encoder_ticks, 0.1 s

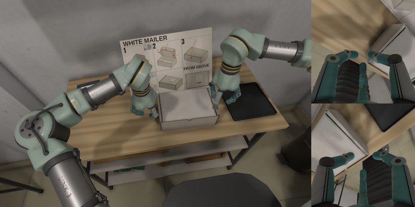R joints 108 30 -98 94 -104 110 9, 490 -130 143, -10 5 -99, -95 -31 8, 51, tips 0 -32 146, 30 17 146, -30 17 146. L joints 103 36 -90 104 -119 111 6, 503 158 132, 9 -2 -100, 90 -43 9, 27, tips 0 22 145, 19 -11 144, -18 -10 144. Torso joints 299. Base. Camera 118 131 695, 60 -2 -80, -14 -99 -8
3277,2390,931,3116,869,3298,2155,51,0,-32,146,30,17,146,-30,17,146,3216,2458,1018,3226,692,3316,2118,27,0,22,145,19,-11,144,-18,-10,144,299,0,0,2048

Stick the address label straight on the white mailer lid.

3269,2427,958,3074,893,3292,2180,43,0,-28,146,26,15,146,-26,15,146,3189,2599,1055,3304,637,3239,2166,27,0,20,145,17,-10,145,-17,-9,145,296,0,0,2048
